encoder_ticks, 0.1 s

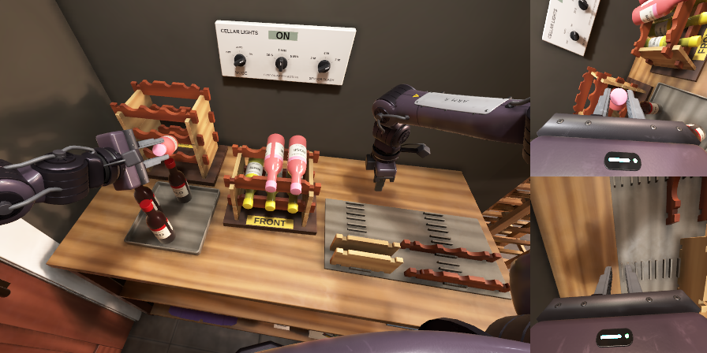R joints 96 50 -125 69 -69 6 42, 518 -457 127, -7 -17 -98, -93 38 0, 23. L joints 101 68 -114 119 -14 -13 28, 584 135 328, 71 -52 -48, -59 -7 -80, 28. Torso joints 819. Base. Head -12 50. Camera 132 -16 726, 62 -13 -77, -21 -98 0
3141,2618,623,2836,1258,2118,2530,23,3201,2819,747,3402,1886,1895,2363,28,819,0,0,2048,1910,2618

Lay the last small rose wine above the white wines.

3144,2618,623,2836,1255,2118,2529,23,3176,2809,692,3453,2024,1850,2236,0,817,0,0,2048,1912,2618
